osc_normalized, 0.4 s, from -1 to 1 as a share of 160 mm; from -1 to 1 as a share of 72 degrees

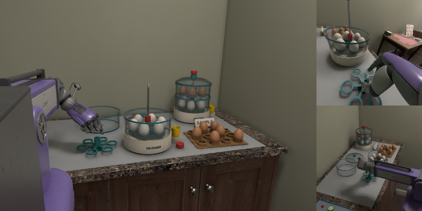R 522 -200 84, 28 -34 -90, -76 -65 0, 18, tips 15 22 122, 15 73 123, 6 36 87, -9 31 78, -19 32 70. Base. Camera -388 -167 440, 92 -29 -27, -29 -96 3

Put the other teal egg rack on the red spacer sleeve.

[0.004, 0.005, -0.006, -0.005, 0.000, -0.001, 0.62, 0.000, 0.000, 0.000, 0.000, 0.000, 0.000, 0.000, 0.000, 0.000, 0.000, 0.000, 0.000, 0.000, 0.000, 0.000, 0.000, 0.000, 0.000]
